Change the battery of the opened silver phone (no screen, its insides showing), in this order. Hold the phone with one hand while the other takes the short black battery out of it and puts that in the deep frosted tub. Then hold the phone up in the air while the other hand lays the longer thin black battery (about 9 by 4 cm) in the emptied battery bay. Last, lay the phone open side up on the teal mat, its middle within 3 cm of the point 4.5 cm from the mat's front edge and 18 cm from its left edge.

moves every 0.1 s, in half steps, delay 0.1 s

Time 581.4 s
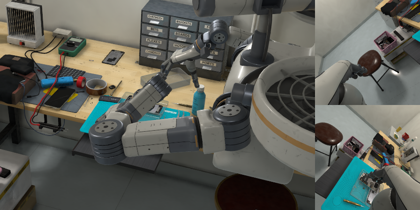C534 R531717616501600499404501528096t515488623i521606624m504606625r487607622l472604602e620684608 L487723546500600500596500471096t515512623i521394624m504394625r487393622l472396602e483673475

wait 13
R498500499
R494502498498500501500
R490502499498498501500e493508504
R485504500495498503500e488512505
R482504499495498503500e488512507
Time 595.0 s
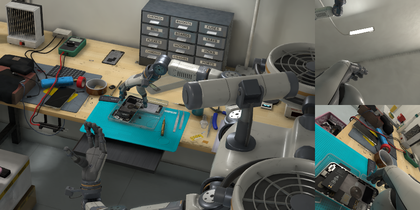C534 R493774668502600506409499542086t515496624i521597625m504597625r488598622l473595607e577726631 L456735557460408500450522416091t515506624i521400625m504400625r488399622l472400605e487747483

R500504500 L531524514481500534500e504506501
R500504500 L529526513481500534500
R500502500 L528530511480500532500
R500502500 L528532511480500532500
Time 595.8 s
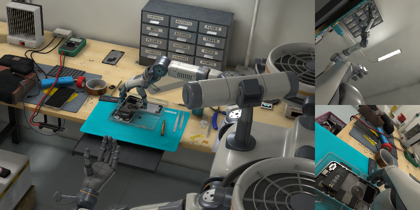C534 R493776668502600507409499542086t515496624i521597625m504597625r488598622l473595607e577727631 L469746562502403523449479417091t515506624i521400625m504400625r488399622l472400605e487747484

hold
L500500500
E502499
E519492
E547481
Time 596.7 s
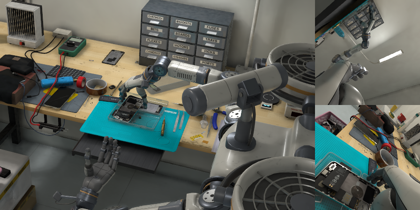C534 R493776668502600507409499542086t515496624i521597625m504597625r488598622l473595607e577726631 L469746562502403523449479417091t515506624i521400625m504400625r488399622l472400605e487747484

hold
hold
hold
hold
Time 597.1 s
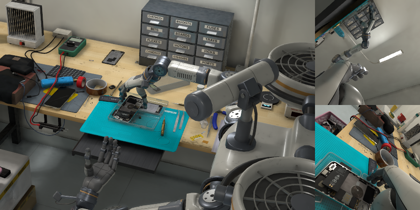C534 R493776668502600507409499542086t515496624i521597625m504597625r488598622l473595607e577726631 L469746562502403523449479417091t515506624i521400625m504400625r488399622l472400605e487747484

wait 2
Rt500504500i500496500m500495500r500495500l500499500
R499498501t500509501i500496501m500498500r500493500l500498501
Rt499506500i500495500m500496500r500496500l500495502
Rt499512500i500488500m500488500r500488500l499494501
Ri500490500l500495501
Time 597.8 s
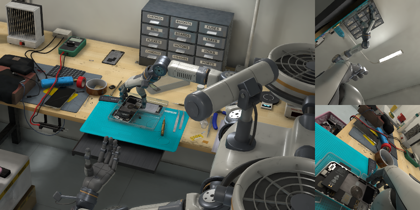C534 R493775668502600507409499542073t515504624i521591626m504593625r488592622l473590609e576727631 L469746562502403523449479417091t515506624i521400625m504400625r488399622l472400605e487747484

Rt500501500i500501500m500495500r500495500l500496500
Rt500513500i500497500m500501500r499500500l500499500
Rt501528498i500490500m500498500r500499500
Rt502540494i500481499m500492499r500496500
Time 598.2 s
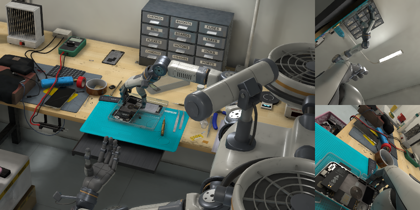C534 R493776668502600506409499542067t515506624i521588626m504588625r487588622l473585609e576727631 L469746562502403523449479417091t515506624i521400625m504400625r488399622l472400605e487747484

Rt502537493m500490498
Rt502537493i499479498m500488498l500499500
hold
Rt501536493
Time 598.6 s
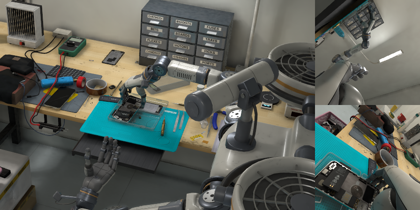C534 R492776668502600506409499542065t516508625i521588626m504588625r487588622l473585609e576727631 L469746562502403523449479417091t515506624i521400625m504400625r488399622l472400605e487747484

hold
R500498500
R500488500
R500476497
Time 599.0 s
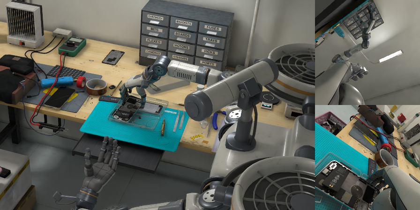C534 R493775668502600506409499542065t516508625i520588625m504588625r487588622l473584609e576726631 L469746562502403523449479417091t515506624i521400625m504400625r488399622l472400605e487747484

R500460492499490501500
R497446483496478502500
R492438471496470502500
R489440456494466503500t501534493i500476498m501492499r501496500
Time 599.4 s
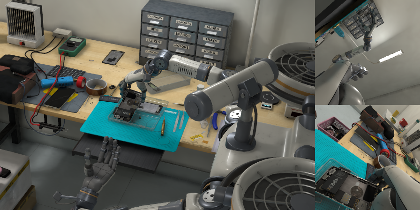C534 R492766665501600505405499532062t514510625i521590625m503585625r487584622l473584609e576725631 L469746562502403523449479417091t515506624i521400625m504400625r488399622l472400605e487747484

R484448438494466503500t502530495i500479499m501495500r500496500
R479458423494464503500t503524496i499481499m501501500
R475466413494464503500t505518498i499484500m500504501r500499500
R475470410493464504500t505510499i499486500m500503500r500502500
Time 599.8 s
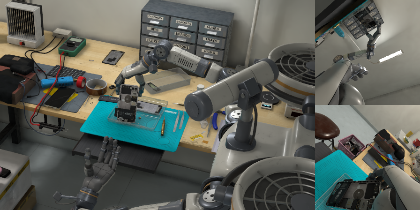C534 R488755651498600501400497506059t511512624i521592625m504581625r487580622l473584609e574724631 L469746562502403523449479417091t515506624i521400625m504400625r488399622l472400605e487747484

R473472406493464504500t504508500i499487500
R476472406493464504500t503512499i499482500e477494501
R475472407493464504500t502521498i499480500m500497500r500499500
R475470407493464504500t503529495i499477499m500496500r500497500
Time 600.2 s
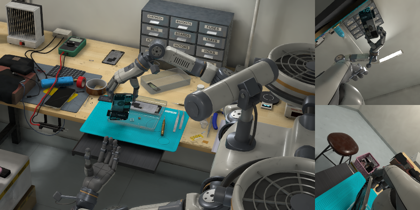C534 R482749630495600495402494479062t515510624i521590625m504583625r488582622l473584609e569723631 L469746562502403523449479417091t515506624i521400625m504400625r488399622l472400605e487747484

R473472409494466503500t503532494i499476498m500495499
R475472407494466503500t503534493i499472497m500494499r500495499l500497500
R475470410493464504500t503530494i499475498l500496500
R475470407493464504500t503525495i499476498m500498500r500496500
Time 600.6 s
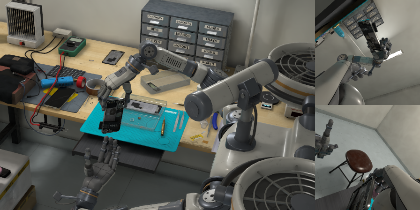C534 R476742609494599489412490454057t514512624i521591625m504577624r488577621l473582610e558723629 L469746562502403523449479417091t515506624i521400625m504400625r488399622l472400605e487747484

R475472407494464503500t503520497i499479499m500502500r500500501e442490483
R472472407494464503500t503514499i499482500m500504501r500502501
R473472409493466504500t503510500i499484500m500504501r500503500
R475472410493466504500t502509500i500486500m500503501
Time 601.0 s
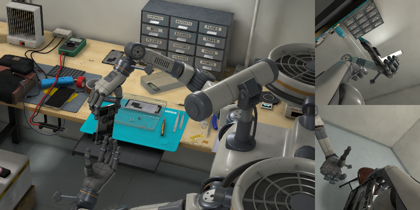C534 R470736589496598483428485432059t514511624i520591625m504578624r488577622l473580609e545722624 L469746562502403523449479417091t515506624i521400625m504400625r488399622l472400605e487747484

R475474413494466503500t502512499i500483499 L501494501
R475482421494470503500t502521498i500481499m500499500r500498500 L501486501
R483500445496480502500t502530495i499478498m500496499r500497500 L502476504
R491516472499492501500 L503470506
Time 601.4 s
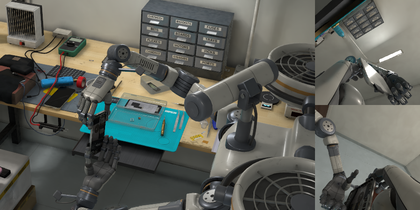C534 R465732570498598478446480418060t515509625i521589625m504580625r488577622l473580609e532721616 L469744562502403523449479417091t515506624i521400625m504400625r488399622l472400605e486745483

R495520487499496501500t503528495r500501500 L504470507
R497514492t504524496i499480499m500501500 L503476506
R498506496t503518498i499482500r500502500 L501486501
Rt503513499i499484500m500503501
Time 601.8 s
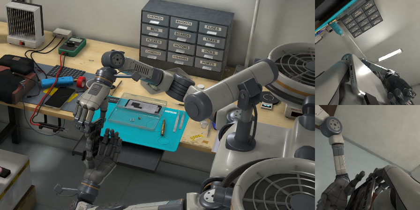C534 R464735567498597478449480417058t515511624i521591625m504577624r488577622l473580609e532723615 L470738563502403523449479417091t515506624i521400625m504400625r488399622l472400605e484742481

Rt502510499i500485500
Ri500486500m500503500
Rt501513499i500483500m500501500r500499500 L501502499501500501500
R507490498500498500500t501518499i499482500m500499500 L512512490502500507500
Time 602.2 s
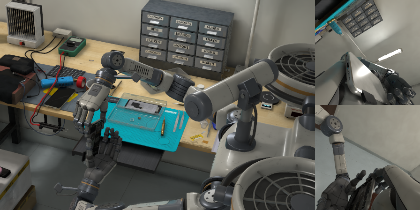C534 R464735567498597478449480417061t515509624i521590625m504580625r488578622l473580609e532723615 L470738563502403523449479417091t515506624i521400625m504400625r488399622l472400605e485742481

R513482495501494501500t501522498i499480499m500498500 L524524481503498511500
R518476492503492500500t502525497i499480499m500497500e506482503 L529532475505496515500
R521474492503492500500t502526496i500479498 L530532474505496518500
R525472494501492499500i500479499 L530532474505494521500
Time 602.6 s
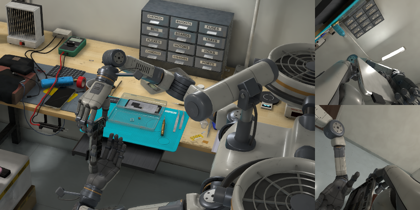C534 R467732566499598479452481414059t515510624i520590625m504578625r488577622l473580609e532719616 L475744559510403521453477415091t515506624i521400625m504400625r488399622l472400605e485744479

R529474492501490499500t502523497i500481499 L530534474506494522500
R532474495503488500500t503520498i499482500m500501500r500501500 L528530477505494524500
R535476495504488498500t503517499i499483500m500502500 L524526481506494525500
R535478495504488498500t503515499i499484500 L519522485508494527500
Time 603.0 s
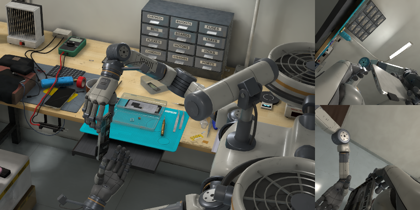C534 R473726565501598480459482410058t514511624i521591625m504578625r488577622l473580609e533717616 L482750553526405518461473412091t515506624i521400625m504400625r488399622l472400605e486747477

R538480495504486498500 L517518488508494529500
R538484498504486498500t502519498i499480499r500499500 L513514493508492529500
R538488498503486500500t502521497i499479498m500499499 L508510497508492532500
R538492498503486500500t502522497i499478499 L504504501508492532500
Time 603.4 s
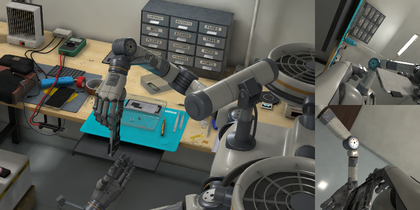C534 R482722564503599484468486406059t515510624i521590625m504579625r488577622l473580609e535716617 L486755551545412514472471408091t515506624i521400625m504400625r488399622l472400605e486747478

R537496499504486498500i499479499m500499500 L500498506508492532500
R535498500504484498500t502522497i499481499r500501500 L496494510509492534500
R533502500504484498500 L493492513509490534500
R527508501504484498500t502520497i499482499 L493488516509490534500
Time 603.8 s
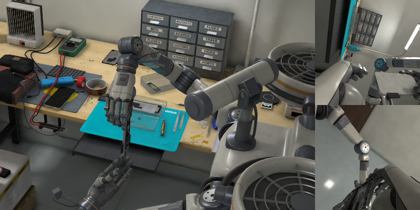C534 R490721564505599487479488403059t515510624i521590625m504578624r488577622l473580609e536716618 L487755552565425511485473405091t515506624i521400625m504400625r488399622l472400605e486745481

R524512501504484498500 L492484517508492535500
R518516501503484497500t502518498i500482500m500501500r500499500 L492484520508492535500
R513518501504484498500t501516499i500483500 L492484520508492532500
R507520501504486498500 L495482520508490532500
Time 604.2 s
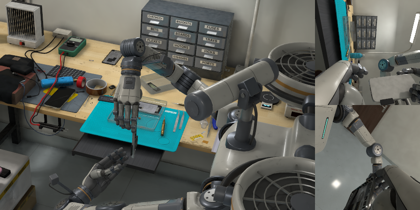C534 R495724564507599490491491401059t515511624i521591625m504578625r488577622l473580609e536718618 L486752556582444512498477403091t515506624i521400625m504400625r488399622l472400605e484740484

R503522500504486498500i499481499e499502499 L496482518508490532500
R496526499503486500500t502519498i499480499r500501500 L498482517509492531500
R490526499503486500500t502521497i499479499m500499500 L502484516508494529500
R486526500504488498500t502523497 L505486515508492527500
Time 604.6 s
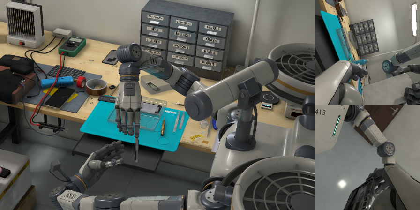C534 R495730564508599494502494400059t515510624i521590625m504579625r488577622l473580609e534719617 L486749560592464514509485402091t515506624i521400625m504400625r488399622l472400605e483734484

R483526500504488498500r500499500 L506488514506492525500e494464495
R482526499503488500500t502521497i500481499 L509488511506494525500
R479524499503490500500t502520498i500482500 L509492508506494522500
R477522498503492500500t502519498m500501500r500501500 L509494505505494518500
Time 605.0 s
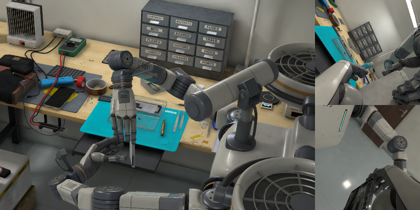C534 R491736565510600498511497401059t514510624i521590625m504578624r488577622l473580609e531721614 L488748563597482518517493402091t515506624i521400625m504400625r488399622l472400605e482728483

R480518498501494501500t502518498 L509494505505496515500
R489510500500496500500t503517498i499481499 L506496503502498510500
Rt503519498i499479499r500499500
L500500500500500500500
